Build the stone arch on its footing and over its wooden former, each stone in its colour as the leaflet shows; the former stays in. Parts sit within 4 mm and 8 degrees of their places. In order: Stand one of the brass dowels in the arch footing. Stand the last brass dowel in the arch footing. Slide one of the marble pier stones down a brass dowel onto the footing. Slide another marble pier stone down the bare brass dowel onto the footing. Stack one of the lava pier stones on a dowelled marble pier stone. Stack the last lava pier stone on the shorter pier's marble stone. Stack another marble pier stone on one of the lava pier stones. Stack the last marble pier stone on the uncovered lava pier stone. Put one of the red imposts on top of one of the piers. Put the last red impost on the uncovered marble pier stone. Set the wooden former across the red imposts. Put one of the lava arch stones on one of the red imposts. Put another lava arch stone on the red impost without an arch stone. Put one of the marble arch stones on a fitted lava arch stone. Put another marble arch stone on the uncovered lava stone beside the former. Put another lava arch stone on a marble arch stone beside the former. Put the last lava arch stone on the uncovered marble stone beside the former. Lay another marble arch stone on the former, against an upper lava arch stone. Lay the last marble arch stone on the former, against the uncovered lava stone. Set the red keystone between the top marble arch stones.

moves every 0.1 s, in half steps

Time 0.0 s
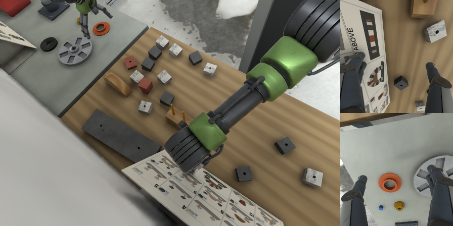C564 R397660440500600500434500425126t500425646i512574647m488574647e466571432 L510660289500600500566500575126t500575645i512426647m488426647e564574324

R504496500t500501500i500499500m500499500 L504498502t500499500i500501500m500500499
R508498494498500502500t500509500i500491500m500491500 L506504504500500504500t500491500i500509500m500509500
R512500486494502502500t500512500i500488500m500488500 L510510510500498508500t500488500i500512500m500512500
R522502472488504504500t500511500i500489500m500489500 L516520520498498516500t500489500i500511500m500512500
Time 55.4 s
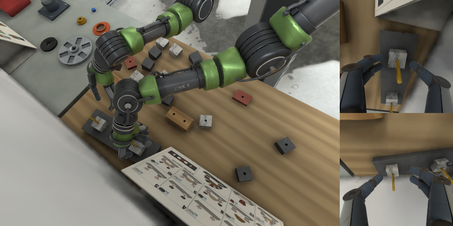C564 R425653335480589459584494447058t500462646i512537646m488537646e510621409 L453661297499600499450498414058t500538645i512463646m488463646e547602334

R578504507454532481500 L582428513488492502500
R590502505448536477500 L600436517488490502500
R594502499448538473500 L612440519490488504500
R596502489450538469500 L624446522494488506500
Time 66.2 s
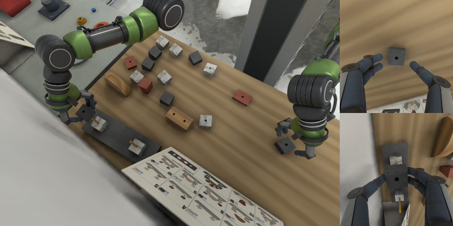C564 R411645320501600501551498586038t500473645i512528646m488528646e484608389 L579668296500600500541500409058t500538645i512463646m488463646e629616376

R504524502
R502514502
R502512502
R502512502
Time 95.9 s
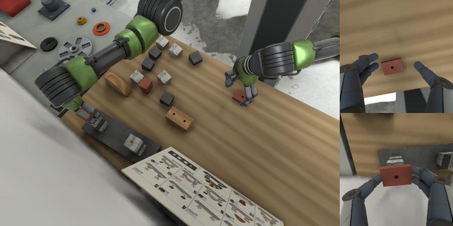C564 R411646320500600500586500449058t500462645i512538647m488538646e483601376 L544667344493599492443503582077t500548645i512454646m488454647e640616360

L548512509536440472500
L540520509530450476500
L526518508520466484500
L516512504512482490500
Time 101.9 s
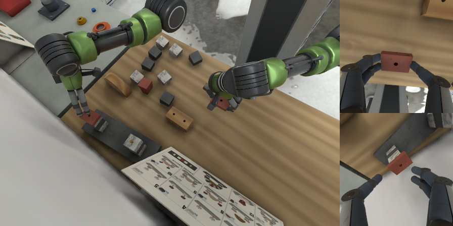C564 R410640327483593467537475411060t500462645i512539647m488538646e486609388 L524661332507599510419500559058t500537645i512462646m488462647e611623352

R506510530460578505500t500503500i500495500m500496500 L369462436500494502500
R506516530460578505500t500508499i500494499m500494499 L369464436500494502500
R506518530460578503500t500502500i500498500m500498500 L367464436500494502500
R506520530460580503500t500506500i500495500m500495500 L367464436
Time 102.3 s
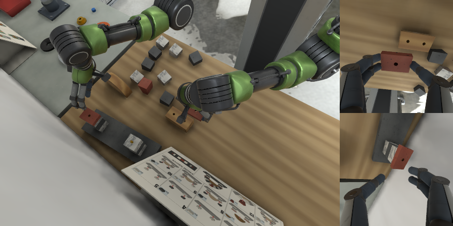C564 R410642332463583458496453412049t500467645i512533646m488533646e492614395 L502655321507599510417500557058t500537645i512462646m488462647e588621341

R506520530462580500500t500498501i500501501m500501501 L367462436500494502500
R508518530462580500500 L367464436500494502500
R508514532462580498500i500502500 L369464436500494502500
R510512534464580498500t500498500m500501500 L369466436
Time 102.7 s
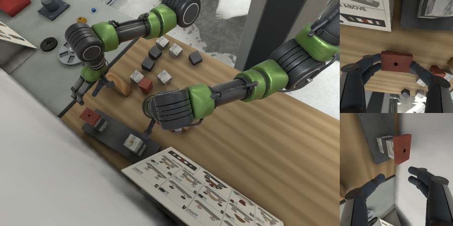C564 R411645337443573463459436435051t500466646i512534647m488534647e498617401 L479649310507599511416500554058t500537645i512462646m488462647e566613331

R510510534464580496500 L373468438498496502500
R512510534464580494500 L385472443498496502500
R514510536464582494500 L401480451498496502500
R514506536466582492500 L428492465
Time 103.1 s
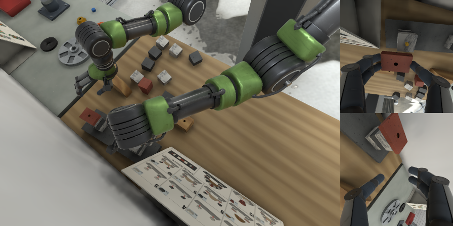C564 R411647342432569476438428470052t500465646i512534647m488534647e503619405 L460645301507599511415500552058t500537645i512462646m488462647e547598322

R514506536466582490500 L452502477
R514504534466580490500 L474506488
R514506534464580490500 L488504494
R514506534466580488500
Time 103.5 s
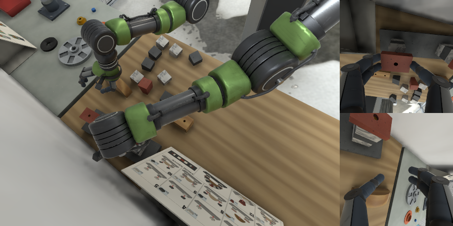C564 R414649349429570498431431523052t500465645i512534647m488534647e505620408 L451646297507599511414500552058t500537645i512462646m488462647e541591319

R514504534464580486500
R516502532466580484500
R516504530466580484500
R514502530466580482500
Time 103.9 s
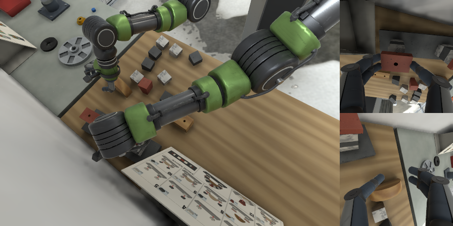C564 R416650355438577515447446565052t500465645i512534647m488534647e507621410 L451646297506599511414500552058t500537645i512462646m488462647e541591319

R514502530464580482500
R512502528464578482500
R512502528466578480500
R512504528466578478500
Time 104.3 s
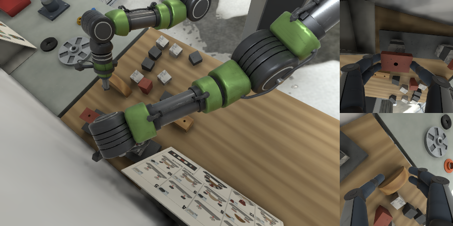C564 R418651360457587522480466592052t500465645i512534647m488534647e507621411 L451646297506599511414500552058t500537645i512462646m488462647e541591319

R512504528466578478500
R512506528464578478500
R510506526464578476500
R510510526464578476500
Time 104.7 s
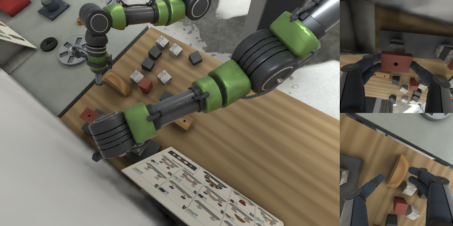C564 R420652365479596518521487597052t500465645i512534647m488534647e507621414 L451646297506599511414500552058t500537645i512462646m488462647e541591319

R508514524466576476500
R506524522470566478500
R504532516474554482500
R504528510482536488500
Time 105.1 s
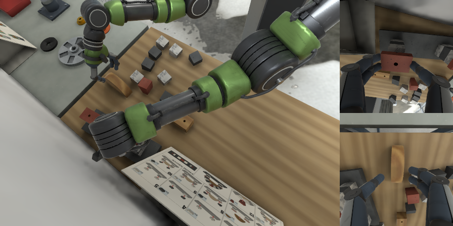C564 R421656368497600504557498582052t500465645i512534647m488534647e509622416 L451646297506599511414500552058t500537645i512462646m488462647e541591319

R504516506490520494500
hold
hold
hold
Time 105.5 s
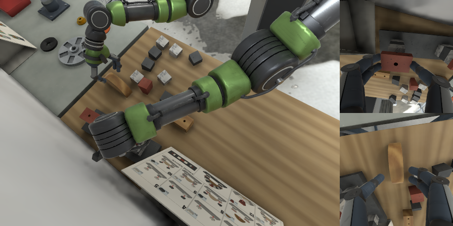C564 R421658369500600500564500577052t500465645i512534647m488534647e510622417 L451646297506599511414500552058t500537645i512462646m488462647e541591319

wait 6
R504498500 L504498500
hold
hold
L504504498500498500500
L504510498498498498500
L504512498
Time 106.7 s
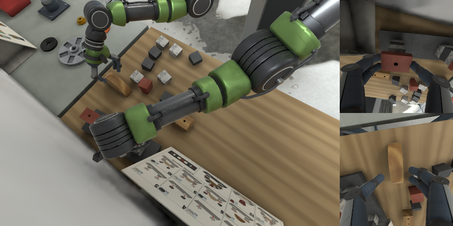C564 R421658369500600500564500577052t500465645i512534647m488534647e510622417 L451647296506599510414500551058t500537645i512462646m488462647e541591319

L504510500
L504506502
L504506502
L504508502
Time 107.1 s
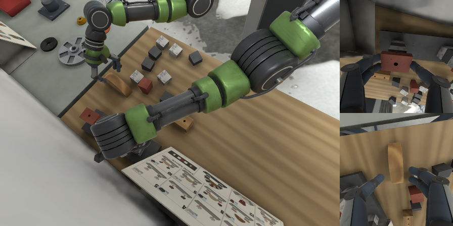C564 R421658369500600500564500577052t500465645i512534647m488534647e510622417 L451649296507599510414501551058t500537645i512462646m488462647e541591319

L504510500
L504508500
hold
hold
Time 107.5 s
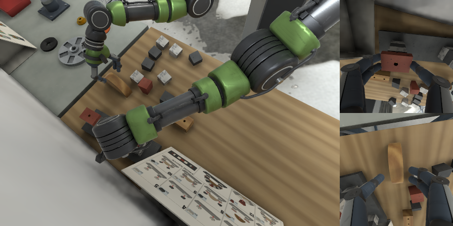C564 R421658369500600500564500577052t500465645i512534647m488534647e510622417 L451650296507599510414501551058t500537645i512462646m488462647e541591319

hold
R504520500500502500500 L502502502
R504542500 L502506502
R504556500
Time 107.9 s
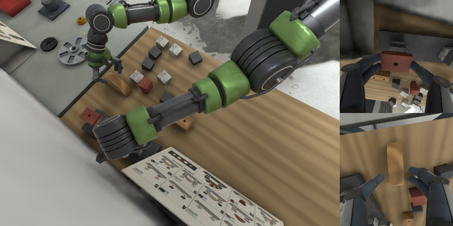C564 R422662369500600500564500577052t500465645i512534647m488534647e511622417 L451651296507599510414501551058t500537645i512462646m488462647e541591319

R504556500t500504500i500496500m500495500 L502502502t500484497i500516498m500515498
R504546500t500512500i500488500m500488500 Lt500494500i500505500m500505500
R504534500t500512500i500488500m500488500 Lt500501500i500499500m500499500
R502518500t500502500i500499500m500499500 Lt500502500i500498500m500498500
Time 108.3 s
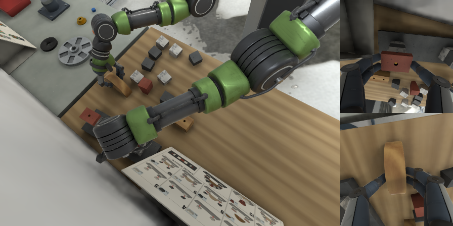C564 R422670368500600500564500576033t500474646i512525647m488525647e512622418 L451652296507599510414501551061t500539645i512460646m488460647e541590319

Rt500506498i500496499m500495499 Lt500503500i500497500m500497500
R502502500t500514495i500490497m500489496 Lt500504500i500496500m500496500
Rt500523491i500482494m500481494 Lt500509500i500492500m500492500
Ri500483495 Lt500507500i500495500m500495500
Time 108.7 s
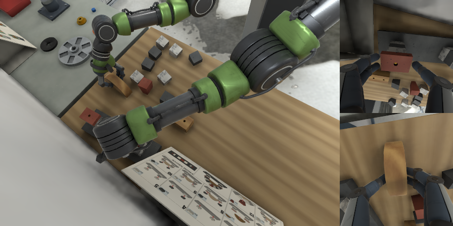C564 R422671368500600500564500576030t500477644i512524646m488524646e512622418 L451652297507599510414501551073t500545645i512455646m488455647e541590319

hold
Rt500520493m500482494 Li500499500
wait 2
R502470498 L506474508
R496442494 L514450520498502498500t500495500i500504500m500504500
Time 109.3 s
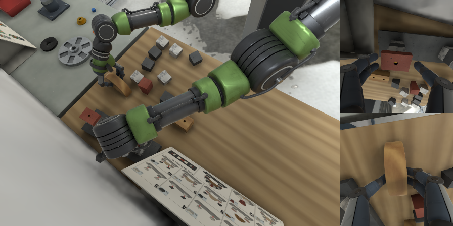C564 R422669368500600500564500576030t500477644i512524646m488524646e512622418 L451650297507599510414501551077t500548645i512453646m488454647e541591319

R470420472500492500500 L537442544498504496500t500494500i500505500
R443418451500486500500 L563446561498506496500i500505500m500505500
R421430431500480500500 L587446555t500495500i500505500m500505500
R415448425500478500500 L600436537502500498500i500505500m500505500
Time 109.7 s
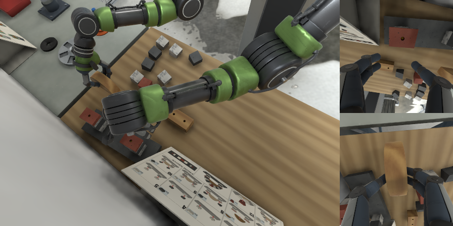C564 R412657360500600500558500581030t500477644i512524646m488524646e501620412 L461640306508599508415503553065t500541645i512459646m488459647e548599325

R423464433500482500500 L612428517502498500500t500494500
R439474447500486500500 L616426504502496502500t500499500
R464484466 L606434503502496502500
R486490484498496502500 L586446501
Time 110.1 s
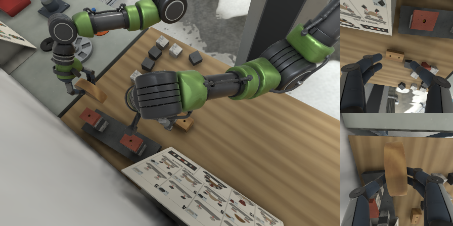C564 R402653352501600500552499586030t500477644i512524646m488524646e487614405 L477630307506599509414501551059t500538645i512462646m488462647e560609327

L556466503
hold
hold
hold
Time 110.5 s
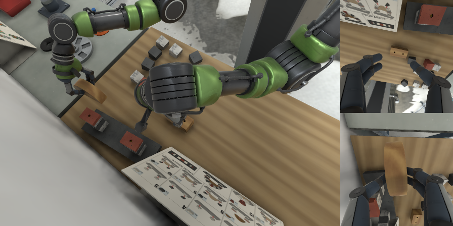C564 R401653351500600500551500586030t500477644i512524646m488524646e487614405 L483626307507599509414501551060t500539645i512462646m488462647e563610328

hold
hold
R504492500 L504494500
R502480502e496482498 L504482500e498484498
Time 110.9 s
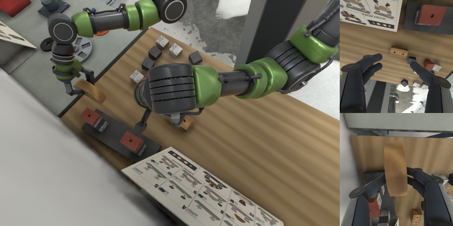C564 R401653351500600500551500586030t500477644i512524646m488524646e487614405 L483625307507599509414501551060t500539645i512462646m488462647e563610328

R502464500e496464498 L504466500e498466498
R502444500e496450498 L502448500e498450498
R504432500e496444496 L504436500e494444496
R504434500e496444496 L504436500e496444496
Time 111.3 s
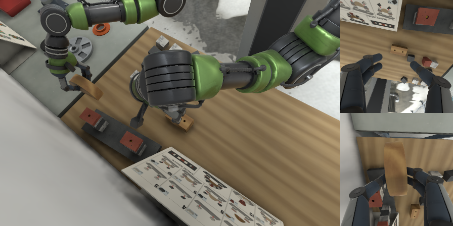C564 R401644351500600500551500586030t500477644i512524646m488524646e487608404 L483617307507599509414501551060t500539645i512462646m488462647e563603327

R504440500e496444498 L504440500e498444498
R502444500e496444498 L504444500e498444498
R502444500e496444498 L502444500e498446498
R502446502e496446498 L504448500e500446500
